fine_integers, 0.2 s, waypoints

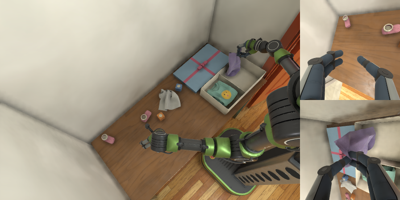R 471 -329 229, 46 1 -89, -89 -5 -46, 0, tips 0 -5 144, 12 5 146, -12 4 146. L 446 501 252, 41 43 -80, 14 -90 -41, 34, tips 0 26 146, 12 -25 147, -12 -25 147. Base. Camera 155 529 1257, 42 -18 -89, -65 -75 -15
47144,-32895,22855,-19997,19038,-4794,0,0,-523,14427,1151,478,14594,-1152,366,14562,44637,50072,25168,-26221,-622,-6109,3416,0,2642,14552,1151,-2490,14664,-1151,-2479,14664,0,0,0

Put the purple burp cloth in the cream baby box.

45194,-32872,21391,-20167,19206,-4526,0,0,1601,13168,1151,-1111,13815,-1151,-1213,13727,44613,50041,25197,-26228,-627,-6116,3405,0,2618,14547,1152,-2479,14657,-1151,-2570,14686,-2,-16,-2
